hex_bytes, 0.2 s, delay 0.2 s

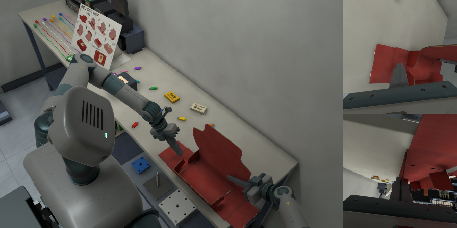R 268 1092 659, -58 50 64, -74 0 -67, 3. L 47 1106 801, 50 84 -21, 76 -54 -36, 0. Base. Camera 1988, 1 73 69, 100 -1 0

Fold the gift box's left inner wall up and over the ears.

800800800800800800FF186F6FB7648967A64735EA800800800
